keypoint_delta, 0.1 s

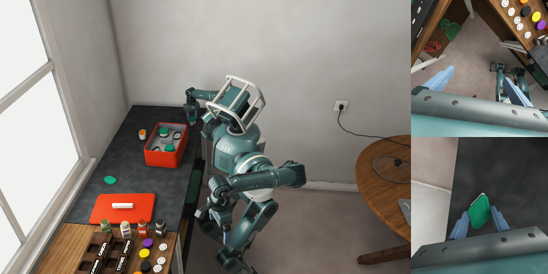R -127 1307 2070, 0 100 0, -92 0 -38, 47. L 28 984 803, 0 100 0, -39 0 92, 110. Base. Camera 1351, -1 58 81, 100 2 0

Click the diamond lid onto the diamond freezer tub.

R500501500514500506486500494 L499499501501500500501499500 B500500500
